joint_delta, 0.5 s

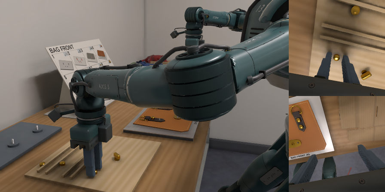R joints 92 71 -85 130 -85 95 -121, 338 -270 167, 0 0 -100, 0 -100 0, 92. L joints 71 57 -83 91 79 -81 34, 480 330 24, 0 1 -100, 0 -100 -1, 24. Torso joints 366. Base. Camera 188 841 371, 29 -91 -28, -95 -30 -1

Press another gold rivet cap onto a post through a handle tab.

L497499499499498503500476 B500500500
